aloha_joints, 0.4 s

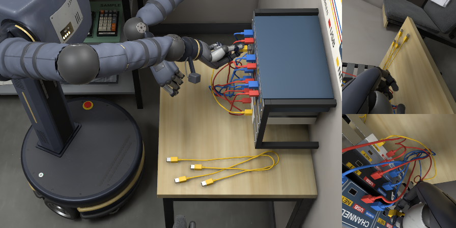R joints 121 9 -128 98 35 -17 -77, 616 125 243, 70 70 10, 0 14 -99, 1, tips 15 35 124, 16 56 126, 6 45 63, -10 42 57, -21 41 51. L joints 79 29 -95 131 30 -88 46, 447 41 79, 37 34 -86, -67 74 0, 15, tips 17 -25 107, 17 -68 108, 6 -43 74, -10 -40 66, -21 -39 60. Torso joints 646. Camera 886 -827 1394, -26 49 -84, 90 43 -3
[1.379, 0.507, -1.656, 2.287, 0.519, -1.538, 0.802, 0.16, 0.017, -0.025, 0.107, 0.017, -0.068, 0.108, 0.006, -0.043, 0.074, -0.010, -0.040, 0.066, -0.021, -0.039, 0.060, 2.109, 0.160, -2.227, 1.712, 0.611, -0.304, -1.338, 0.01, 0.015, 0.035, 0.124, 0.016, 0.056, 0.126, 0.006, 0.045, 0.063, -0.010, 0.042, 0.057, -0.021, 0.041, 0.051, 0.646]

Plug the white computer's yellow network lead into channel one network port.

[1.379, 0.506, -1.656, 2.287, 0.519, -1.538, 0.801, 0.16, 0.017, -0.025, 0.107, 0.017, -0.068, 0.108, 0.006, -0.043, 0.074, -0.010, -0.040, 0.066, -0.021, -0.039, 0.060, 2.107, 0.130, -2.244, 1.658, 0.629, -0.269, -1.342, 0.00, 0.020, 0.069, 0.107, 0.024, 0.019, 0.105, 0.006, 0.044, 0.063, -0.010, 0.042, 0.056, -0.021, 0.041, 0.051, 0.646]
